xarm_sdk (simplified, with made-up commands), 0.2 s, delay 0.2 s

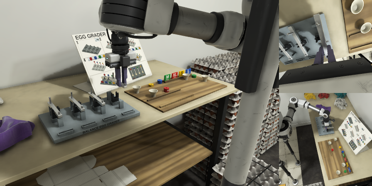R 633 243 115, -1 -1 -100, 15 -99 1, 13. Base. Camera -153 518 423, 84 -38 -39, -41 -91 1
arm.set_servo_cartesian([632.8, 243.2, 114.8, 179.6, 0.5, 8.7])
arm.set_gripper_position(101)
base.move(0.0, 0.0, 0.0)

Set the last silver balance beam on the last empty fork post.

arm.set_servo_cartesian([628.5, 262.4, 93.0, 180.0, 0.4, 11.9])
arm.set_gripper_position(63)
